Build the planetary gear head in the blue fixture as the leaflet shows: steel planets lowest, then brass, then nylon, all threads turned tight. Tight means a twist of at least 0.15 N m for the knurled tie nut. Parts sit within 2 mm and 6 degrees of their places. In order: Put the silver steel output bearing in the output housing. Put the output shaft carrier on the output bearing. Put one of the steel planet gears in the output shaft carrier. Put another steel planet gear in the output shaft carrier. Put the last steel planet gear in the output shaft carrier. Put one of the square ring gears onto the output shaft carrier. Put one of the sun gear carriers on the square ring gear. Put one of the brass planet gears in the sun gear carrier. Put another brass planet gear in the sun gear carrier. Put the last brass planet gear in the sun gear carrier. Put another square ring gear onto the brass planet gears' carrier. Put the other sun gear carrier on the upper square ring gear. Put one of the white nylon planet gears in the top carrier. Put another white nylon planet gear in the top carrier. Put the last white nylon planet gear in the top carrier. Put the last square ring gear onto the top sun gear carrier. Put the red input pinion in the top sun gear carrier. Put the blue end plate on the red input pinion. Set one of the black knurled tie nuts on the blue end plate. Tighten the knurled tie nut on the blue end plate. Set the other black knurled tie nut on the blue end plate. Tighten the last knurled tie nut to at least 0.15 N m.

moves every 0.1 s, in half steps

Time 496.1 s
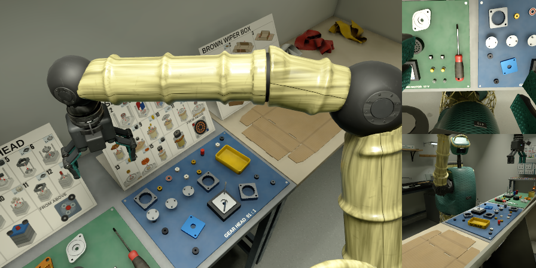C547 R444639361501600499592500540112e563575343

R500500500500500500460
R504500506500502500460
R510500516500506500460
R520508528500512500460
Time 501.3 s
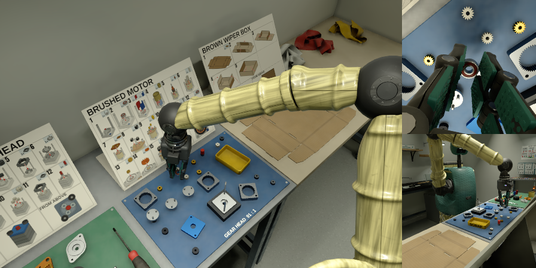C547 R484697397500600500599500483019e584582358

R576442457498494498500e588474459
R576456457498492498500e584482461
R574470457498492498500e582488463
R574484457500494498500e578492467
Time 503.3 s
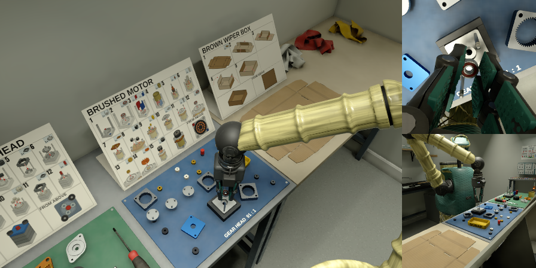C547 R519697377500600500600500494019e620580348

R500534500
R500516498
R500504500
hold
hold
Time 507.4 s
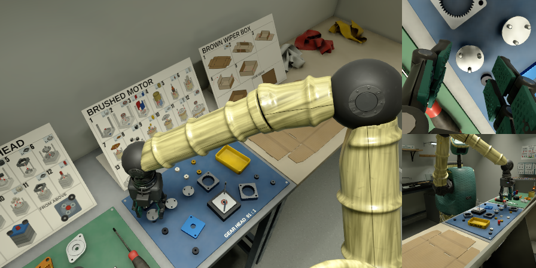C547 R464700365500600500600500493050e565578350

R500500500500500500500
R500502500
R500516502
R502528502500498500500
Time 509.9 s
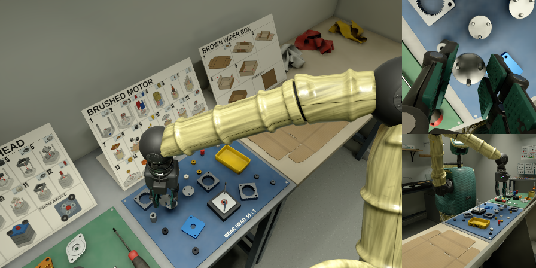C547 R477688368500600500600500494035e583575348

R590460517e598494485
R590470517e594500485
R590480519e590504487
R588490517e586508489
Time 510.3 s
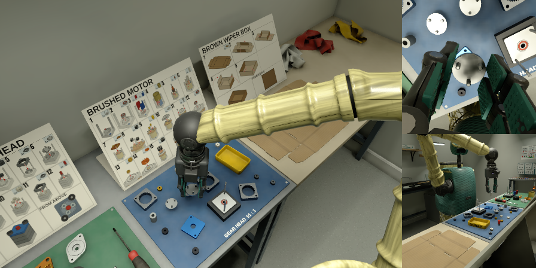C547 R496681372499600500600500494035e604575345

R588496517e584510489
R582502515e582522501
R570506515e584538521
R554508514e566538524
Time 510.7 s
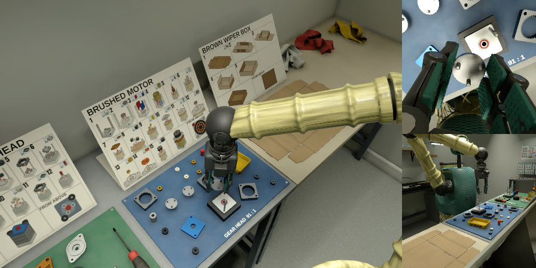C547 R514681375500600500600500494035e623580346

R538506510e550532522
R518502502e528520514
Re508506506
hold
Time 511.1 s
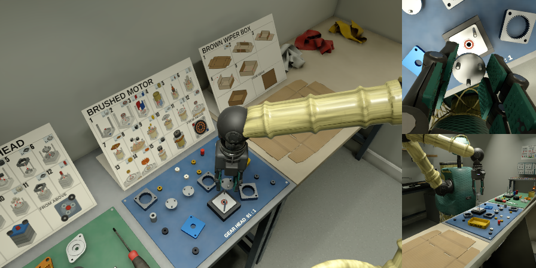C547 R519682377500600500600500494035e630585349

hold
R500504502
R500512502
R498530502500502500500
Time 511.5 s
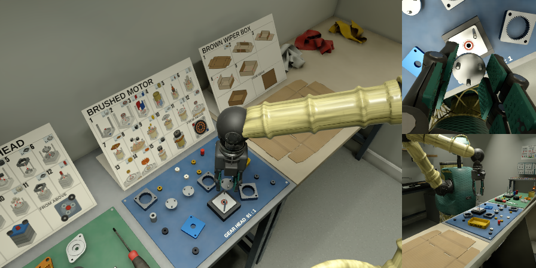C547 R519683377500600500600500494035e629585350

R498546500e488506516
R498554500e486510520
R498552500e486508520
R500544498
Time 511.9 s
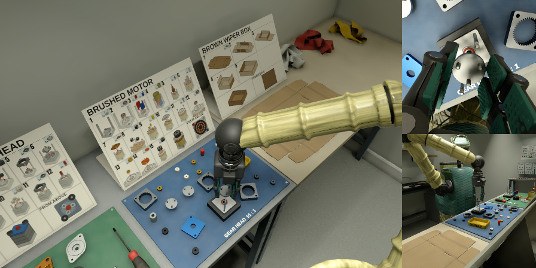C547 R519694377500600499600500493035e626586353

R500534500
R500524500
R500518500
R498512498
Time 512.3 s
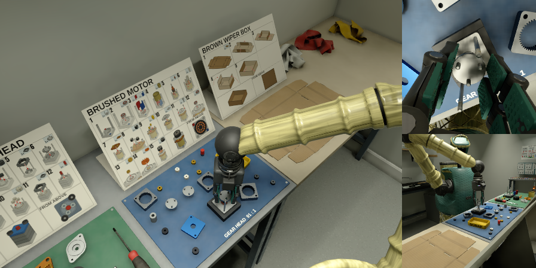C547 R519700377500600500600500493035e624587355

R498512498
R500518500
R500526500e496508512
R500522500e496508512
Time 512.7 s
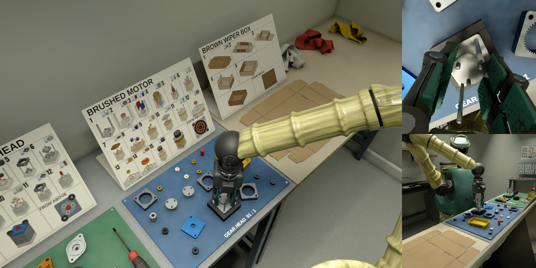C547 R519704377500600500600500493035e622587357

R500514500
R500510500
R500510500
R498506500
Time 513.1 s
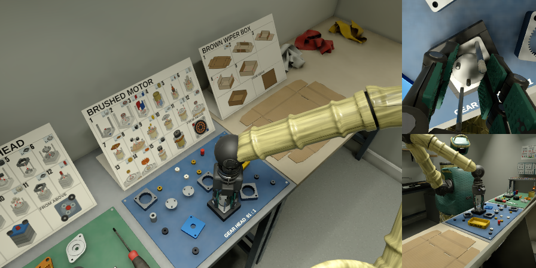C547 R519707377500600500600500493035e621588358

hold
hold
hold
R500502500500500500510
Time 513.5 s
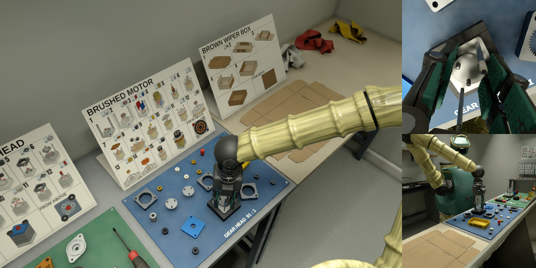C547 R519707377500600500600500493035e621588358

R500502500500500500509
hold
hold
R500492500
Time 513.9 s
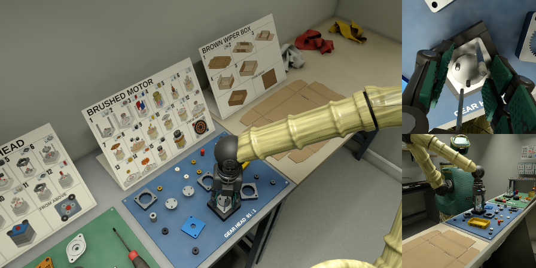C547 R519708377500600500600500493045e620588358

R500466500
R500438498e528492478
R500418498e534492472
R504418500500500500482e532492472
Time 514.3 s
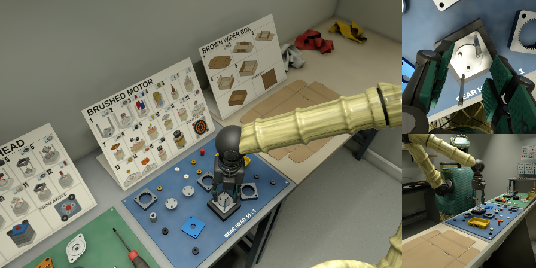C547 R519696377500600500600500493045e625586354

R516434508500498500500e536498476
R532454518e544508484
R552480532500498500500e554520492
R564500540500498500500e562530498
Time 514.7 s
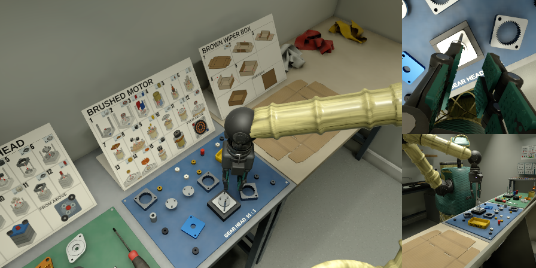C547 R526686381500600500600500494027e635588350

R568516542500496500500e562536502
R570528541e560540506
R568540542500498498500e554542508
R568550542500498498500e552544508
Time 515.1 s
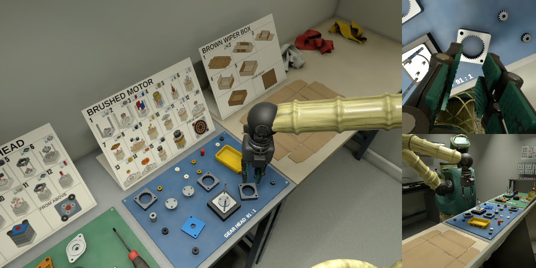C547 R540691390499600499600501496027e649597351

R568554542502496498500e552546508
R568552542502496498500e550546506
R564550538e546544504
R556544534500498498500e540538504
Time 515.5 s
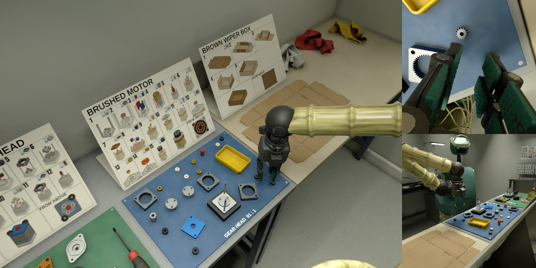C547 R555702399500600500600500499027e660607353

R542532526
R528520518502498500500
R514508508
hold
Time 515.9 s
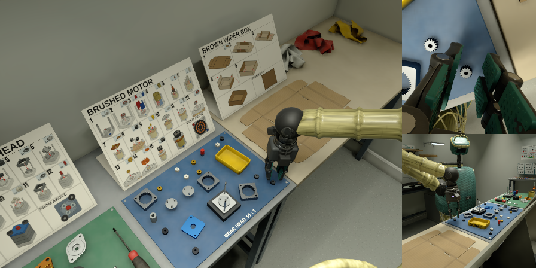C547 R562707403499600500600501500027e665612353

hold
hold
hold
R498514498
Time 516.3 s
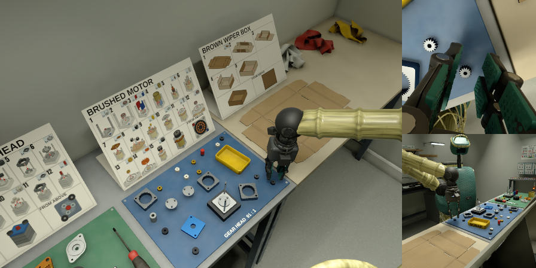C547 R562707403499600500600501500027e665612353

R498526496
R500526496
R500518498
R500512500e498506506
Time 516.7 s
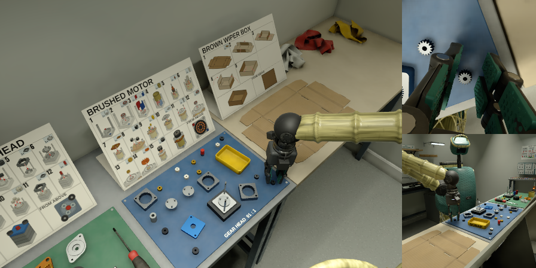C547 R562712402500600500600500500027e664612354

R498510500e500506506
Re500504504
hold
hold
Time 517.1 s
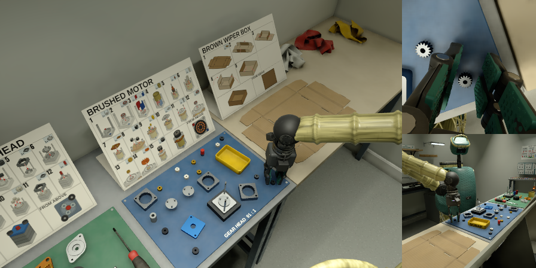C547 R562714402500600500600500500027e664613355

R500500500500500500484
R500500500
hold
hold
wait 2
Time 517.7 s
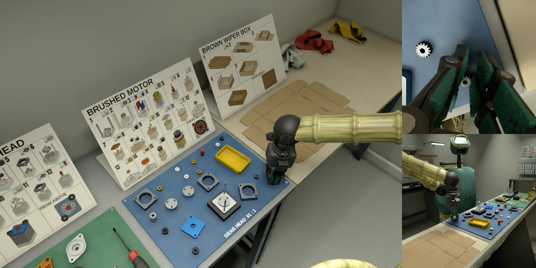C547 R562714403500600500600500500014e664613355

R498482500
R496466498
R484454490500496498500e494484490
R468450484500492498500e482478496
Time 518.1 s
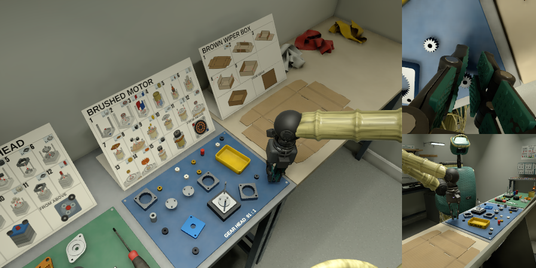C547 R561708402500600500600500501014e664611353

R448446476500488500500e466468500
R436444470500484500500e458462502
R432444466500484500500e452462504
R430448469498482500500e452464504
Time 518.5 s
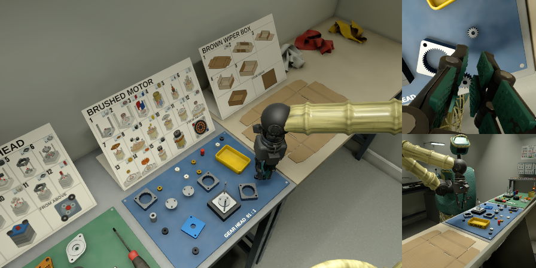C547 R548696396501600501599499512014e655603353

R430454469498482502500e450466506
R430462469500482502500e450470506
R432474466500484500500e448474510
R432484468500484500500e446478514
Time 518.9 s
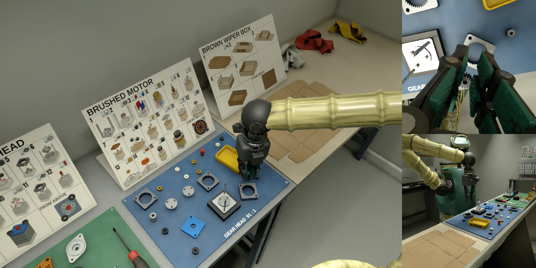C547 R533688389501600501597499524014e644596355

R436494472498484502500
R444500474498486502500
R458502480500490502500
R472502486500494500500
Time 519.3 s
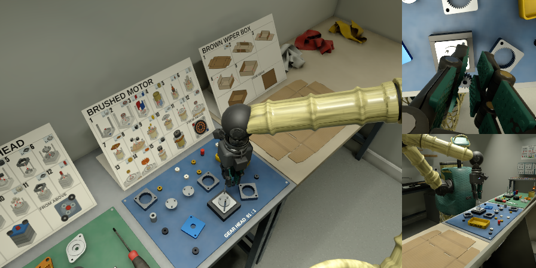C547 R522687384500600500594500534014e633592357

R484502492500496500500
hold
hold
hold
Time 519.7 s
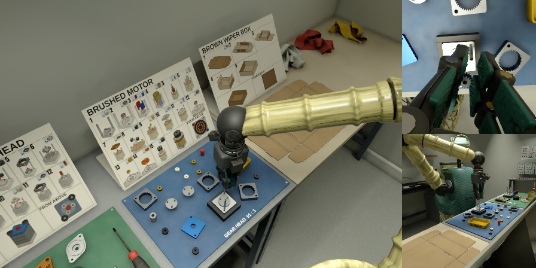C547 R520688383500600500593500535014e631591357

R502506500
R502518502e502508510
R502538502e496512516
R500554500e490512520
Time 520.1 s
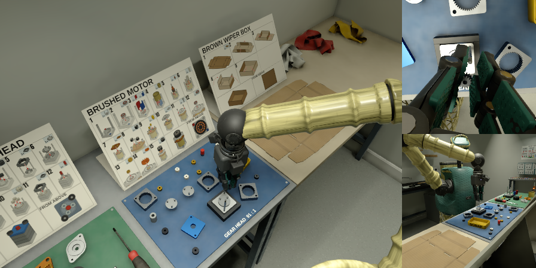C547 R520692383500600500593500536014e631593359

R500554498
R498542498
R498528500
R500520500
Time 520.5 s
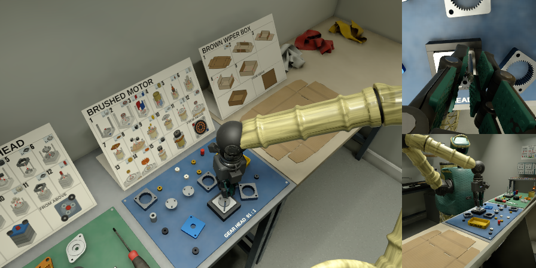C547 R520701383500600500593500536014e628594362

R500512500
R500508498
R500504498
R500504498
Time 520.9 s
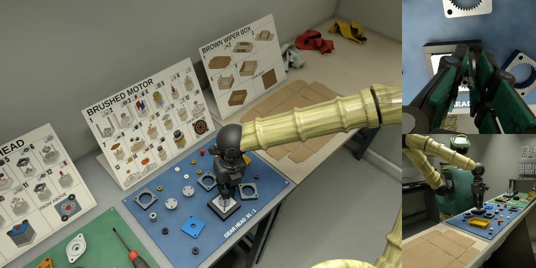C547 R520703383500600500594500535014e627594363

R500502500
hold
hold
hold
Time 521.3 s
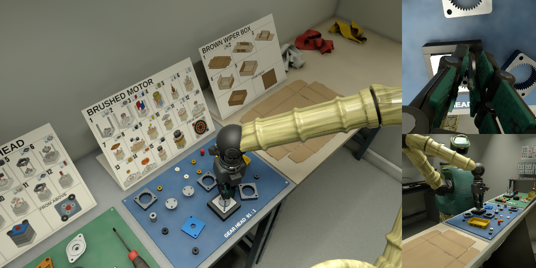C547 R520704383500600500594500535014e627594363

R500500500500500500510
R500500500500500500506
hold
hold
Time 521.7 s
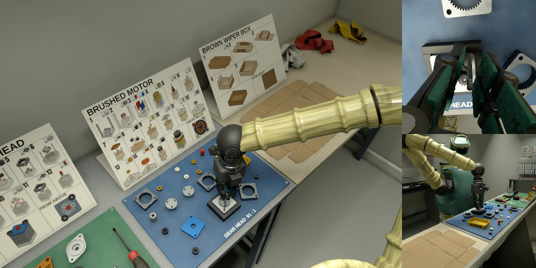C547 R520704383500600500594500535020e627595363

R498486498e508502498
R500462498e514498490
R500440500e518490480
R500430498e518486476
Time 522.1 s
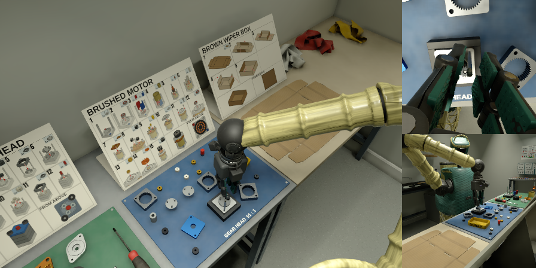C547 R520697383500600500594500535020e630594361

R506438506500506500507e520490476
R520452516500516500500e526494476
R536470530500528500500e532498478
R548486542500536500500e536502480
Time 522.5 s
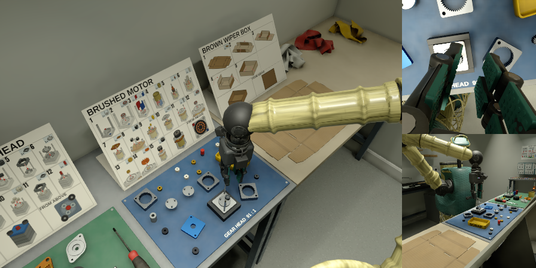C547 R524686386500600500597500525027e636592356

R558506548500542500500e536506484
R560524548500544500500e532508488
R558540550500546500500e526510494
R556554550500546498500e520514500
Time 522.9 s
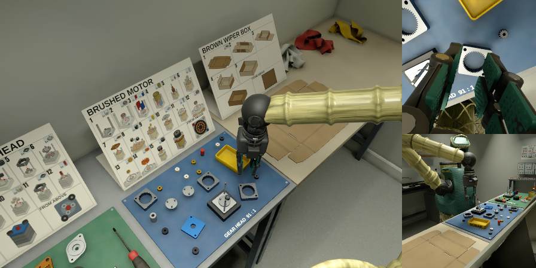C547 R537690397499600500600501492027e643594353

R554564546500542498500
R550568542500538500500
R540556534502532500500
R530540526502524500500e504508506
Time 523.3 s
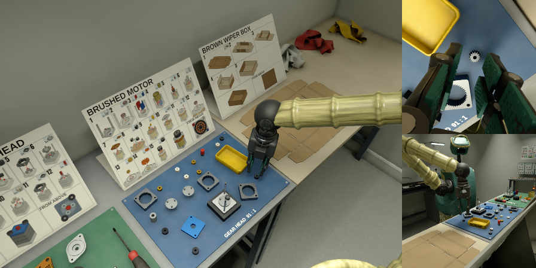C547 R548704406499600499594500465027e646597355

R518524516502514498500e504506506
R508510506e500502502
R500502500500502500500e498498500
R498498498e500498498
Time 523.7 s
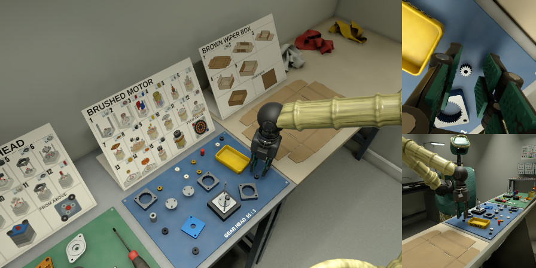C547 R550707408500600500591500458027e646598355

hold
R500506500
R500518500
R500526500
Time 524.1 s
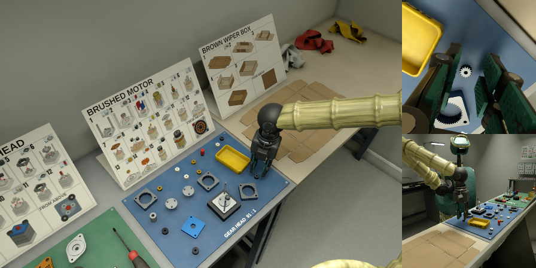C547 R550709408500600500591500458027e646598356

R498524500
R500518500e498508510
R500512500
R500508500
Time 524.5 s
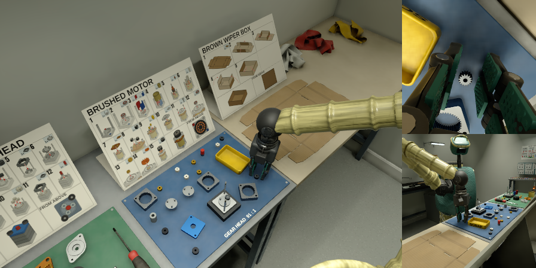C547 R550713408500600500591500458027e645600358

hold
hold
R498498498500500500484
hold
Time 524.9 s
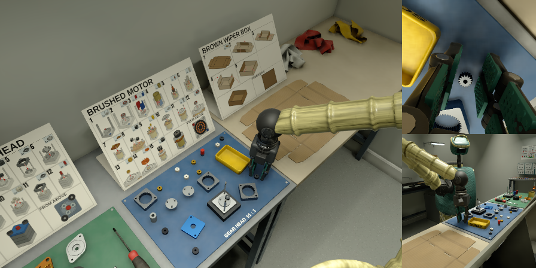C547 R550713408500600500591500458025e645600358

R500500500
R500500500
hold
hold
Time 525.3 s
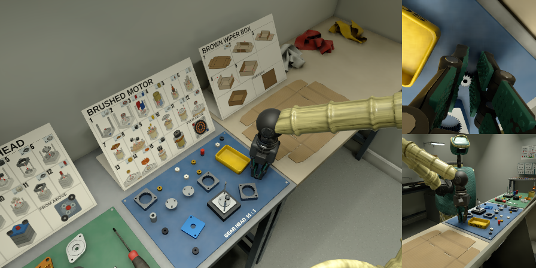C547 R550713408500600500591500458014e645600358

R500470498
R498438496500498500500e512488476
R486424484502494500500e510484474
R470430470500488500500e498480478
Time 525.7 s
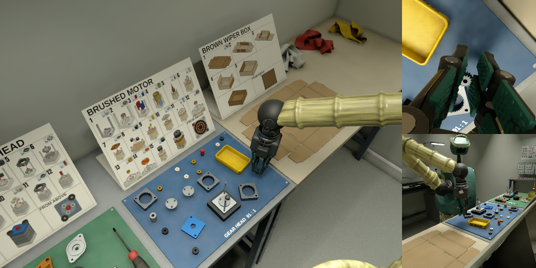C547 R548701406499600500592501461014e647597354

R454438456500482498500e484476482
R444442444500476498500e476476486
R438450438500474500500e472476490
R440460438498474500500e470478494
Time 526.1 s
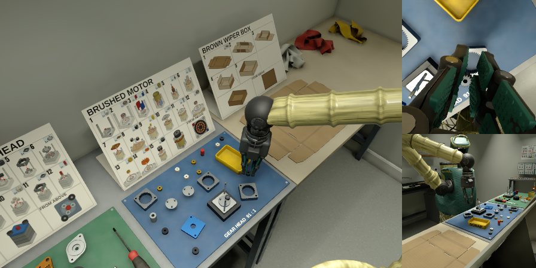C547 R537689394500600501597500478014e642592350

R440474438498474500500e466480500
R440486438500476500500e464482504
R444494442500478500500
R452500452498480502500
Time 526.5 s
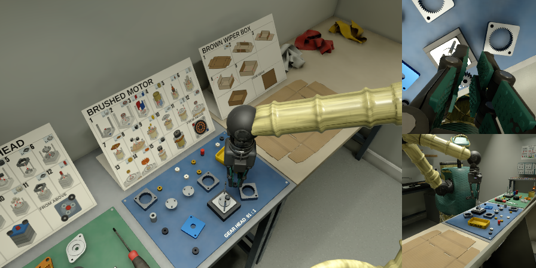C547 R525686382501600501600499495014e634587350

R462504464498484502500
R474504474498488502500
R486502486
R494500494500498500500
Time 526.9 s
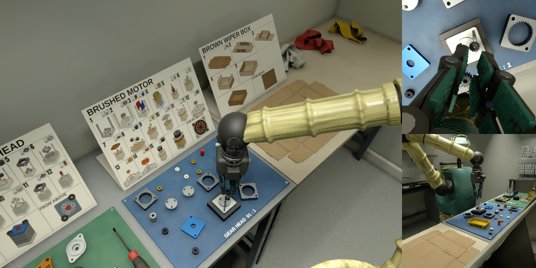C547 R520687377500600500600500502014e629586351

R498500500e502504504
hold
hold
R500508502
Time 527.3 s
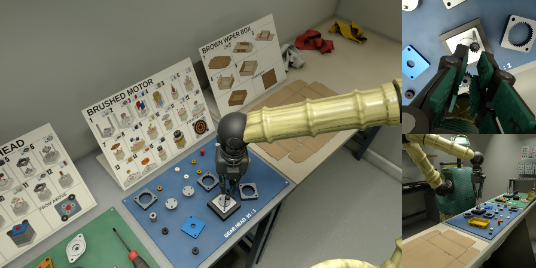C547 R520687377500600500600500502014e629586351

R500518502
R498538504
R498554502e484508522
R500554500e486510522
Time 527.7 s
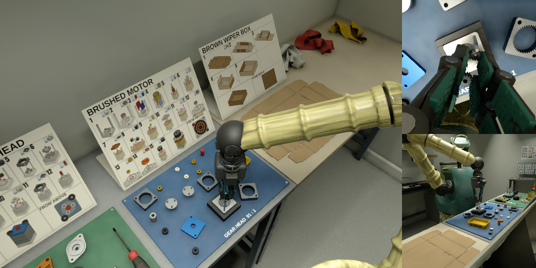C547 R519696378500600500600500502014e627587354

R500544500e488508516
R500528500e492504510
R500520498
R498512498
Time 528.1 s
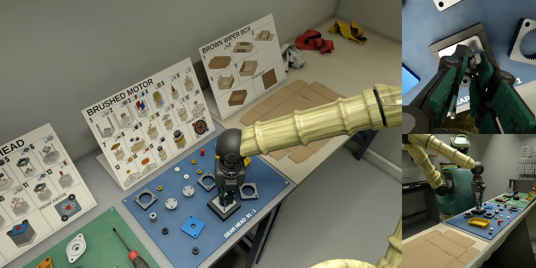C547 R520702378500600500600500502014e625588357

R498508498
R500506500
R500506500
hold
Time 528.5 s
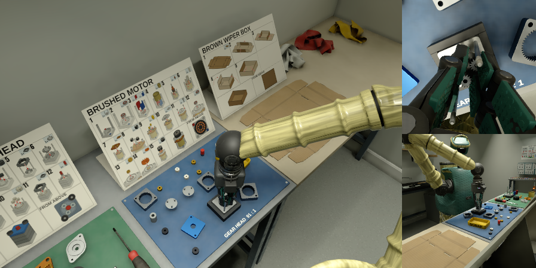C547 R520704378500600500600500502014e624588357

hold
hold
R500500500500500500506
hold
hold
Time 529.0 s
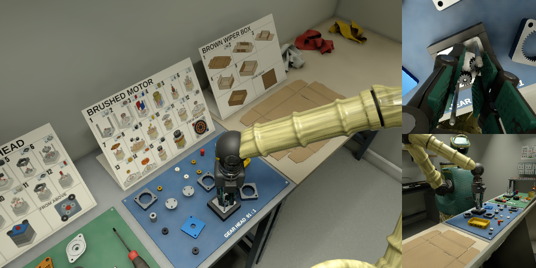C547 R520704378500600500600500502020e624588357

hold
R500486498
R500462498
R500440498e522494480
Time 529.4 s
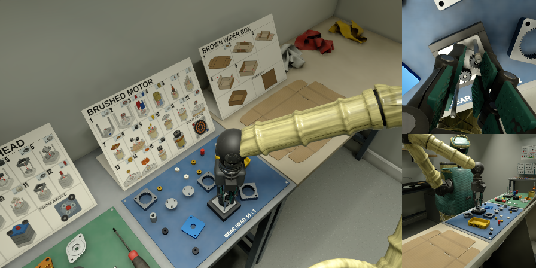C547 R520700378500600500600500502020e625587356

R498430498e526494480
R500438514500500500507e520498486
R500454536500498500500e512504500
R500474562500494500500e504514516
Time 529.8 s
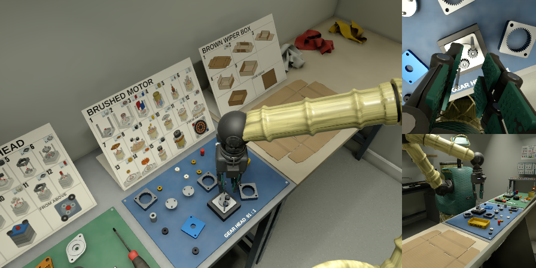C547 R520687381500600500600500503027e629587353

R501490586500490500500e496524532
R501506600500490500500e490530542
R501516604500490498500e486532546
R501526602500490500500e482534546
